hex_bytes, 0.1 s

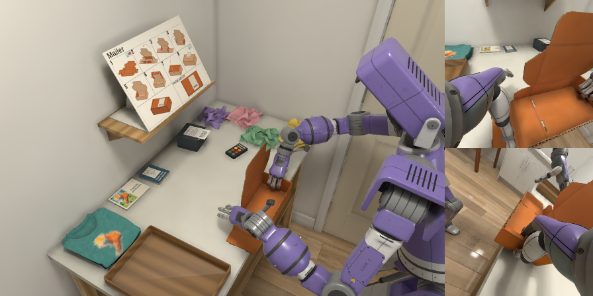R 252 1067 1043, 2 100 7, -50 7 -86, 4, tips 15 41 122, 21 60 125, 4 61 123, -12 62 121. L 99 1005 811, 33 81 48, 86 -6 -50, 96, tips -19 20 110, 20 -131 108, 4 -153 102, -18 -145 97. Base. Camera 1875, 0 64 77, 100 -1 0

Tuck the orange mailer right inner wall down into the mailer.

800800800800800800FFF7F476F85E80486182E7FE81080480080080080080080080080080000094D7F585D80D8CC8808009A78DD8419258CB800800800
